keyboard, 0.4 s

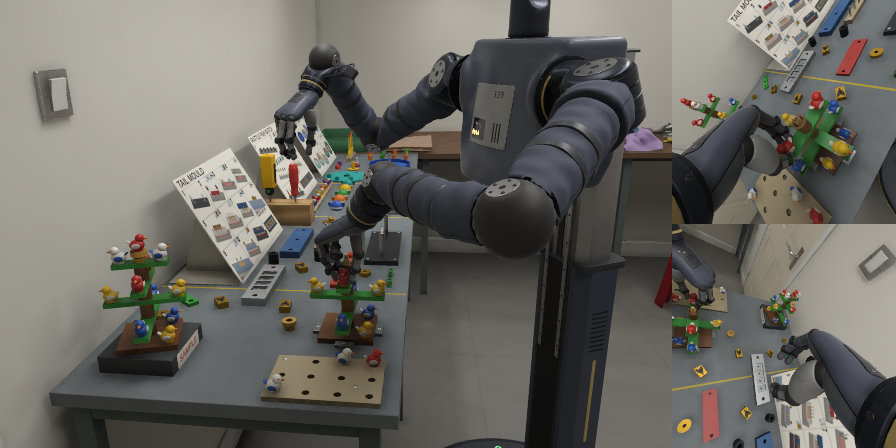R -90 242 1279, 0 100 0, -70 0 -71, 38, tips 15 20 124, 24 73 125, 6 73 126, -10 41 66, -21 39 60. L 2 427 1000, 0 100 0, 78 0 -62, 15, tips 15 -31 125, 24 -62 126, 6 -61 125, -10 -43 56, -22 -42 51. Base. Camera 1374, -1 31 95, 100 3 0

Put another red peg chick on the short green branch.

L> f3 x15
